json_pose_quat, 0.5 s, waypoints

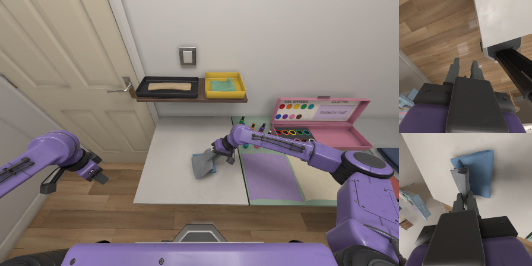R 461 -56 92, -5 55 -83, 8 -83 -55, 12. L 326 379 183, 0 1 -100, -50 -87 0, 30. Base. Head 0 50. Camera 127 0 684, 64 0 -77, 0 -100 0
{"right": {"position": [0.461, -0.056, 0.092], "rotation": [0.289, -0.956, -0.048, 0.014], "gripper": 0.012}, "left": {"position": [0.326, 0.379, 0.183], "rotation": [0.002, -0.966, 0.258, 0.001], "gripper": 0.030}, "base": [0.000, 0.000, 0.000], "head": [-0.001, 0.872]}

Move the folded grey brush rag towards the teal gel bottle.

{"right": {"position": [0.462, -0.077, 0.055], "rotation": [0.383, -0.923, -0.036, 0.015], "gripper": 0.008}}
